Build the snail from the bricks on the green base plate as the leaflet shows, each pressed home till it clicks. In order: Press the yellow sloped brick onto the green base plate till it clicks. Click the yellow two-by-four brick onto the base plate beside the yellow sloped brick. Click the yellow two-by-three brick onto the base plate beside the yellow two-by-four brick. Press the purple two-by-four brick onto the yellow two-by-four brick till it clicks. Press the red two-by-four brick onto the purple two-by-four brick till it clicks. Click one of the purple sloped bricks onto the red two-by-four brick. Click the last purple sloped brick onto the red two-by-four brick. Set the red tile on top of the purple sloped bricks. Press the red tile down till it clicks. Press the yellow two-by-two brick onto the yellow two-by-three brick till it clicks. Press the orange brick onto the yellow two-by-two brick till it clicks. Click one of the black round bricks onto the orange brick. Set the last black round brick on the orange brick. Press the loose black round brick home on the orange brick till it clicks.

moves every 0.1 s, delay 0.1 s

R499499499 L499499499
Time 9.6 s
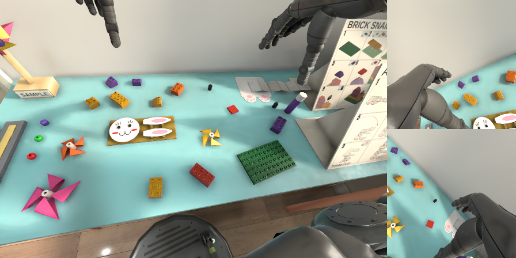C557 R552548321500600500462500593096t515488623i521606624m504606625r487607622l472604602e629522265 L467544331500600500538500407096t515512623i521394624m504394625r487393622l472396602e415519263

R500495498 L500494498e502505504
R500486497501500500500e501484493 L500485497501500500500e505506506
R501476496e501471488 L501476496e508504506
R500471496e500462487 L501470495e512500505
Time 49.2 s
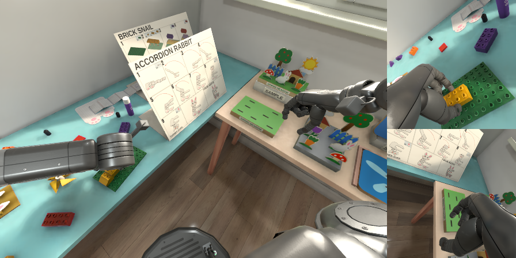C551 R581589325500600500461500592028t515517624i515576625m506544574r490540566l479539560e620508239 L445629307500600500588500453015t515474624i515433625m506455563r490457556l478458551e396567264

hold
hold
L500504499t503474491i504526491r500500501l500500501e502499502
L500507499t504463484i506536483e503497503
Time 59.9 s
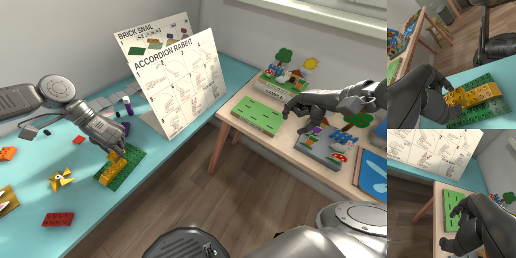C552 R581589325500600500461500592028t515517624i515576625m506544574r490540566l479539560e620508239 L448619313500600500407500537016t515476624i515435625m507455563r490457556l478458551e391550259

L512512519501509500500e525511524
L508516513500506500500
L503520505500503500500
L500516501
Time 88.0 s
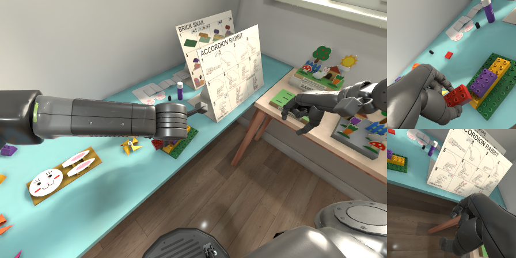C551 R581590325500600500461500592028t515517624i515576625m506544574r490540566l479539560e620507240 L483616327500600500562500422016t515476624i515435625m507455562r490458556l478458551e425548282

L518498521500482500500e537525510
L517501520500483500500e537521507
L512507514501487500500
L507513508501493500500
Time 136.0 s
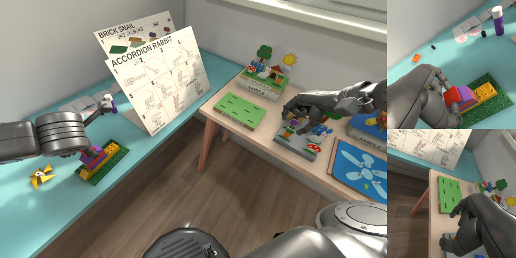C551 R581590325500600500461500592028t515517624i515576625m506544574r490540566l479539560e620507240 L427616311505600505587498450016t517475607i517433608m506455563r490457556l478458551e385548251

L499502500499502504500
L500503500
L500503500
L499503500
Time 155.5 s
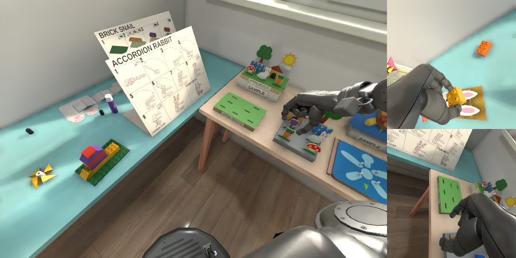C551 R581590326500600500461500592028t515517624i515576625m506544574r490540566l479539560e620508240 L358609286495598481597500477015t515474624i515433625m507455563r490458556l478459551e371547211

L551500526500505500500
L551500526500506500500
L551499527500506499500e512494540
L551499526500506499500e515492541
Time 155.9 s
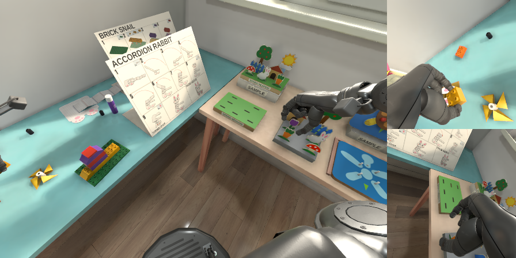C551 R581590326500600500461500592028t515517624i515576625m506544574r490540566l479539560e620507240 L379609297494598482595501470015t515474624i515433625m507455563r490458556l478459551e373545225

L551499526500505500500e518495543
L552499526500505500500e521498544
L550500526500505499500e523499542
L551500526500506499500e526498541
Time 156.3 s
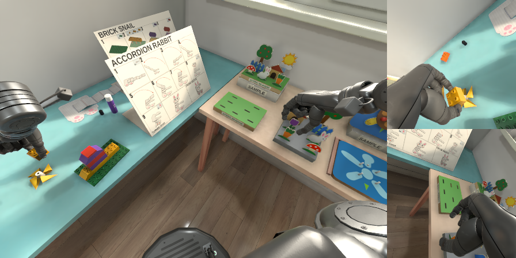C551 R581590325500600500461500592028t515517624i515576625m506544574r490540566l479539560e620507240 L399608307492598482593501463015t515474624i515433625m507455563r490458556l478459551e380542242

L551499526500506500500e529498540
L551499526500506500500e532499539
L550501525500505499500e533503537
L550505525500506499500e535505535
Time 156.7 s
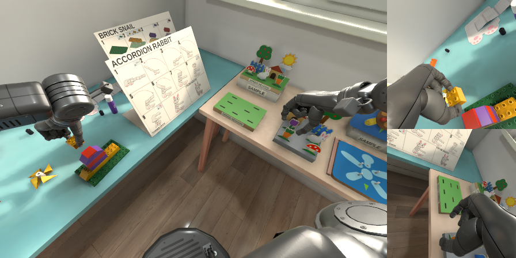C551 R581590326500600500461500592028t515517624i515576625m506544574r490540566l479539560e620507240 L420609318491598482590500456015t515474624i515433625m507455563r490458556l478459551e391542258

L541516520500505500500e531510529
L527530514501503500500
L512537506
L503532501
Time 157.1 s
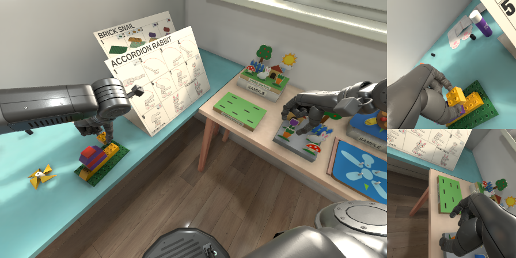C551 R581590325500600500461500592028t515517624i515576625m506544574r490540566l479539560e620507240 L434617325490598482587500451015t515474624i515433625m507455563r490458556l478459551e403546270

L500520499
hold
hold
hold
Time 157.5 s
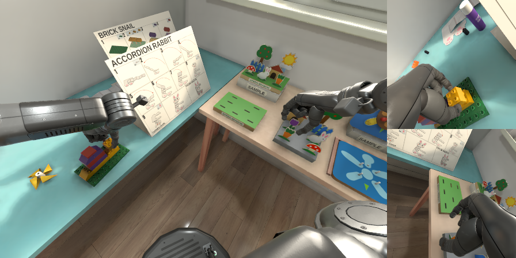C551 R581590325500600500461500592028t515517624i515576625m506544574r490540566l479539560e620507240 L435624326490598483587500451015t515474624i515433625m507455563r490458556l478459551e405552272

hold
hold
hold
L499500499
L498500499
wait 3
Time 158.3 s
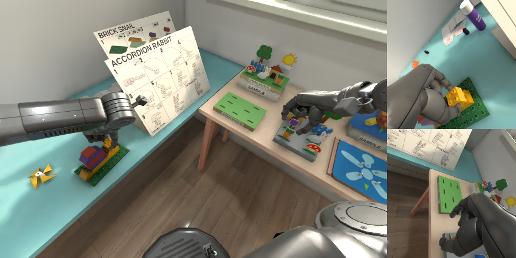C551 R581590325500600500461500592028t515517624i515576625m506544574r490540566l479539560e620507240 L435624326490598483587500451015t515474624i515433625m507455563r490458556l478459551e405552272

L499501498
L499504498
L499505498
L500503499
L500502499
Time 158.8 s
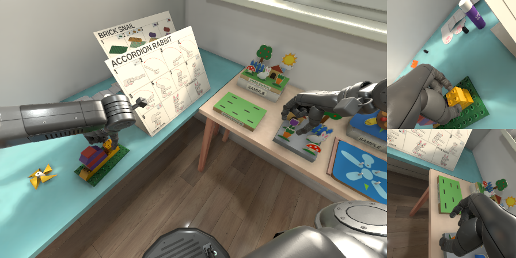C551 R581590325500600500461500592028t515517624i515576625m506544574r490540566l479539560e620507240 L435626325490598483587500451015t515474624i515433625m507455563r490458556l478459551e405553271

L500502499
L499502499
hold
hold
L499503499t503474491i504525491m500500501
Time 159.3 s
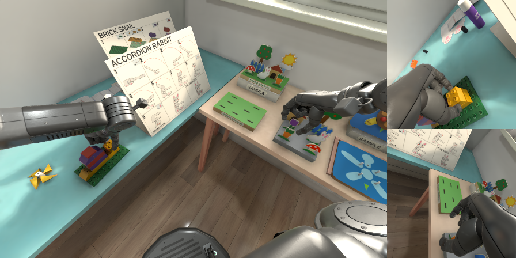C551 R581590325500600500461500592028t515517624i515576625m506544574r490540566l479539560e620507240 L435627325490598483587500451015t515474624i515433625m507455563r490458556l478459551e405554272

L499505499t505463484i507536483
L500507499500500499500t505462484
L500508499i507537482m500500499r500499500l500499500
L499509499
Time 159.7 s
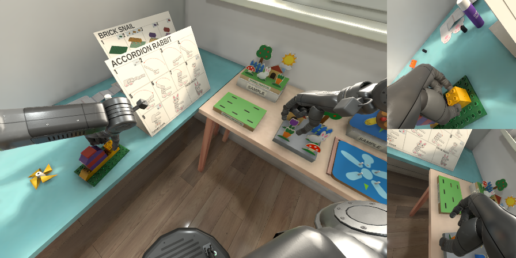C551 R581590325500600500461500592028t515517624i515576625m506544574r490540566l479539560e620507240 L435628325491598483587500451014t515473624i515433625m507455564r490458556l478459551e405554272

L500510499500500500500t505462483e503502502
L500511499
hold
L499511499
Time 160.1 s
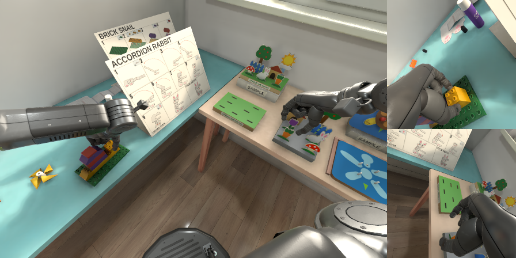C551 R581590326500600500461500592028t515517624i515576625m506544574r490540566l479539560e620507241 L435628326490598484587501451014t514473624i515433625m507455563r490457556l478458551e405554273

L499510499
L499506499
L498501499
L498500499
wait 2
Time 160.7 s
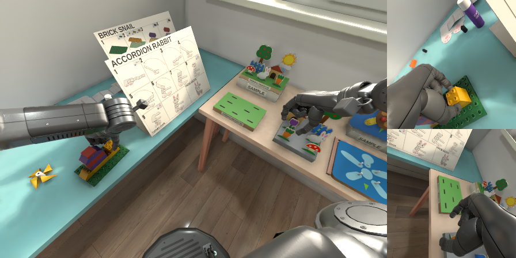C551 R581590325500600500461500592028t515517624i515576625m506544574r490540566l479539560e620507240 L435628325491598484587500451014t515473624i515433625m507455563r490457556l478458551e405554272

Lt503471489i505529488
L499500500t500490498i501511498
L499499500t500501500i501500500
Lt500501500i501499500
L499499499t501501500i501498500
L500497499t500501500i500498500
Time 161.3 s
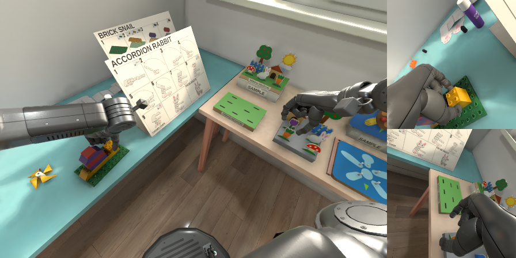C551 R581590325500600500461500592028t515517624i515576625m506544574r490540566l479539560e620507240 L435628325491598483587500451017t515476624i515432625m507455563r490457556l478458551e405553272

L499488499t500506500i500494500m500500502r500501501l500501501
L496479500t500509500i500491500m500501506r500500503l500500503
L479476505501496499500t500506500i500494500r500501504l500501504
L461480510502492499500i500498500m500500506r500503504l501502506
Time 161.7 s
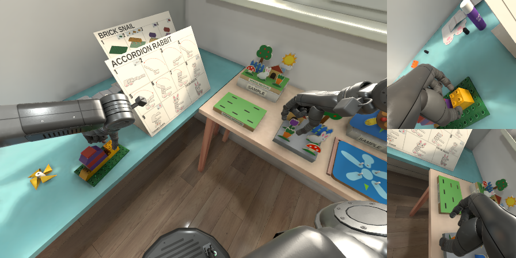C551 R581590325500600500461500592028t515517624i515576625m506544574r490540566l479539560e620507240 L434623325491598484587500451025t515481624i515426625m507456565r490458557l478458552e404551271

L446486514502489499500m500500506r500502506e483493486
L442492515503488499500l500501502e485496487
L440497514503488499500m500500504l500500502e487501489
L441498513503488499500r500500502e489503490
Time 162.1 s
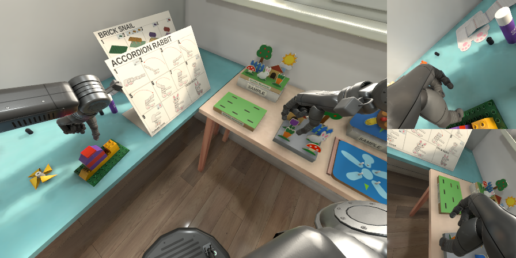C551 R581590325500600500461500592028t515517624i515576625m506544574r490540566l479539560e620507240 L416617330494599485593500463029t515483624i515424625m507457572r490460564l478460558e398548266

L439500510503488499500e490504491
L439500507503488500500
L439500501504487500500l501501501
L439499496504487500500
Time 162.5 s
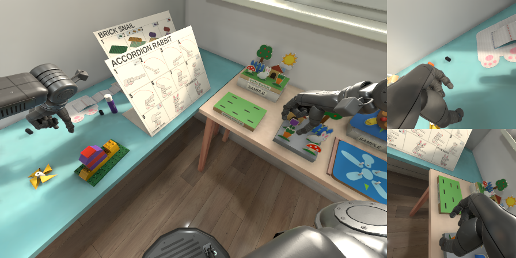C551 R581590325500600500461500592028t515517624i515576625m506544574r490540566l479539560e620507240 L392617335498599488598499479029t515483624i515424625m507456574r490460566l478460559e394550262

L440499491504487500500e489503488
L441499486503488500500e489503487
L442499481503488500500e488503486
L442500477503488501500e488502484
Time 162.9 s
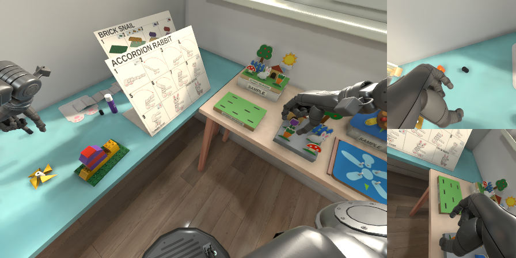C551 R581590325500600500461500592028t515517624i515576625m506544574r490540566l479539560e620507239 L368617333500600493600499497029t515483624i515424625m507456574r490460566l479461560e390552257

L444501474504487501500
L446501473503488501500
L448503473503488501500
L452506476503490501500
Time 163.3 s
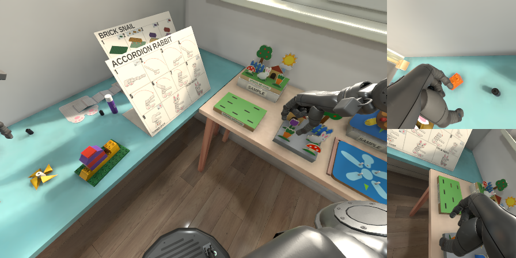C551 R581590326500600500461500592028t515517624i515576625m506544574r490540566l479539560e620507240 L346618323501600497599500514029t515483624i515424625m507456574r490460566l479461560e385554251

L464510481502492501500
L477512488501495500500
L490508495
hold
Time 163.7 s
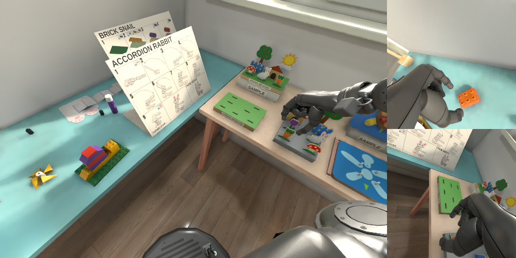C551 R581590326500600500461500592028t515517624i515576625m506544574r490540566l479539560e621507240 L331622316501600500597499525029t515483624i515424625m507456574r490460566l479461560e384558250

hold
L501499499
hold
hold
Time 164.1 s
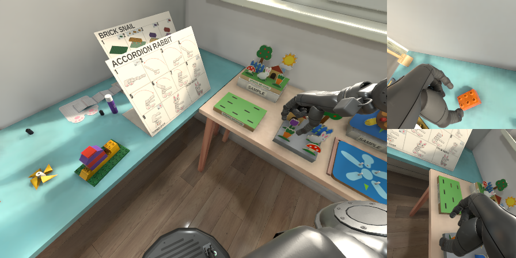C551 R581590326500600500461500592028t515517624i515576625m506544574r490540566l479539560e620507240 L330623316501600500597499526029t515483624i515424625m507456574r490460566l479461560e384559250

hold
hold
L501499500
hold
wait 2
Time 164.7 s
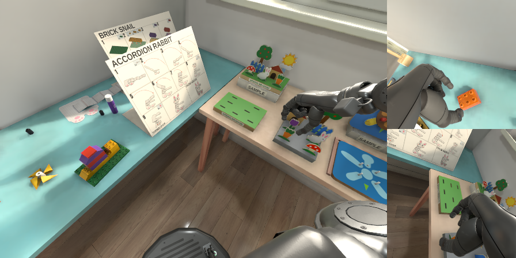C551 R581590326500600500461500592028t515517624i515576625m506544574r490540566l479539560e620507240 L330623316501600500597499526029t515483624i515424625m507456574r490460566l479461560e384559250

L500505500501502501500
L500510501501505501500
L500517501500507500500
L500519502500506500500
L499519501e502507503
